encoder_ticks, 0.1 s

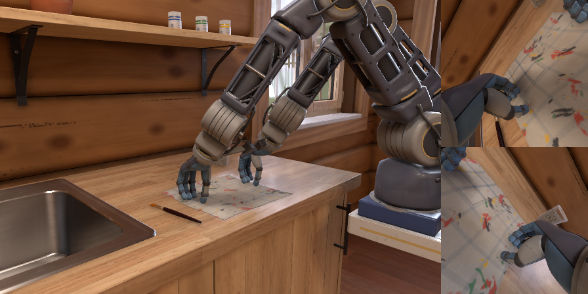R joints -50 38 13 104 -70 43 116, 551 287 16, 0 0 -100, 100 -3 0, 24, tips 13 21 104, 17 58 106, 3 58 105, -10 58 102. L joints 62 32 9 114 67 28 -116, 557 472 16, 0 0 -100, -100 4 0, 27, tips 12 -20 105, 18 -59 105, 3 -59 106, -11 -59 102. Torso joints 534. Camera -30 964 292, 70 -68 -20, -70 -72 0
1479,2478,2192,3227,1257,2532,3370,24,13,21,104,17,58,106,3,58,105,-10,58,102,2751,2418,2151,3345,2805,2367,728,27,12,-20,105,18,-59,105,3,-59,106,-11,-59,102,534

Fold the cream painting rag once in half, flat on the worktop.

1477,2483,2188,3228,1249,2528,3379,24,13,21,105,17,58,106,3,58,105,-10,58,102,2754,2424,2155,3346,2813,2361,716,27,12,-19,105,18,-59,105,3,-58,106,-10,-59,102,534
